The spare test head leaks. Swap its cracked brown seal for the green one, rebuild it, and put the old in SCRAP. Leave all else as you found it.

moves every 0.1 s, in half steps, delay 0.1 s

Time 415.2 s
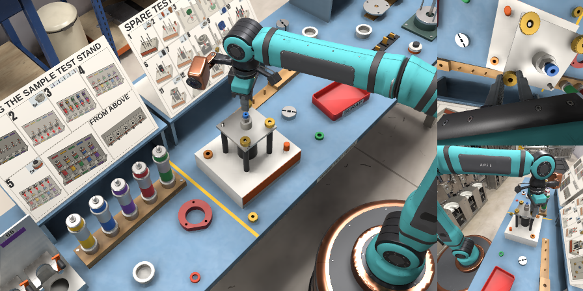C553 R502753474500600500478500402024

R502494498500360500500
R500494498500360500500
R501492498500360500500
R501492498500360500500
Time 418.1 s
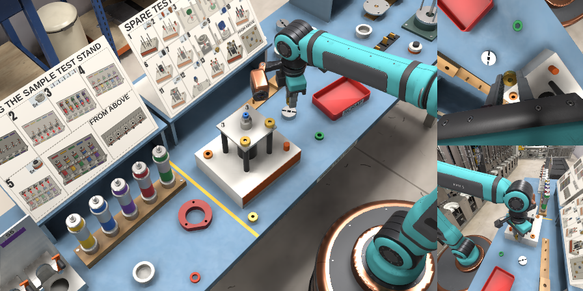C553 R535770489500600499508499400024

R551624520502628500500
R533610510502606499500
R516586505502578499500
R508552501503546500500
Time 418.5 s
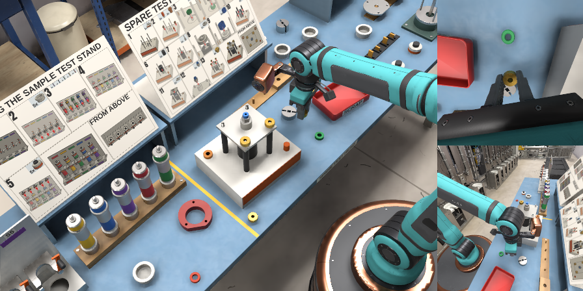C553 R545789493500600499440499420024

hold
R501506499
hold
hold
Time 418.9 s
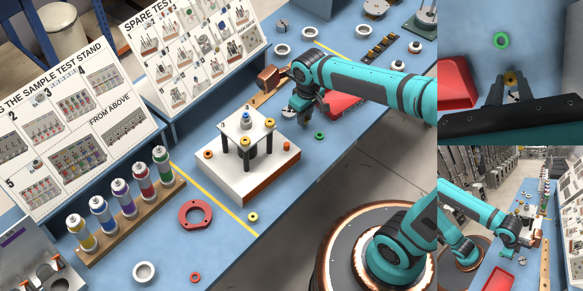C553 R546796493500600500425500434024

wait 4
R500500500
hold
hold
R501498499
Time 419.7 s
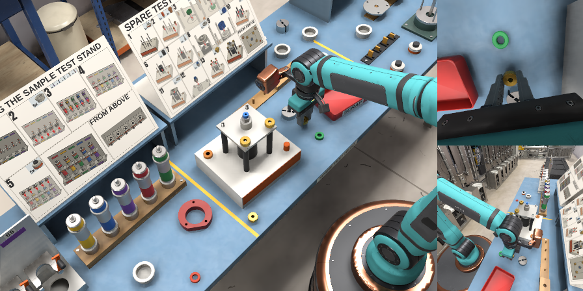C553 R545797493500600500425500434024

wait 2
R501504499
R501512499499502499500
R501518499
R501520499
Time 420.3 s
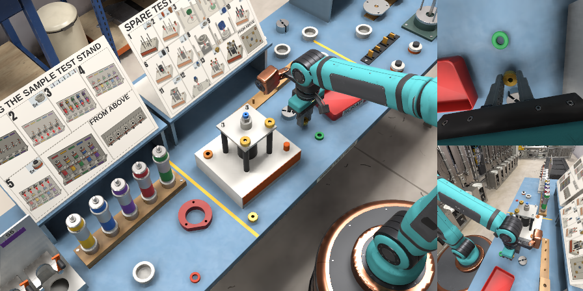C553 R545798493500600500425500434024

R501514498500500500500
hold
hold
hold
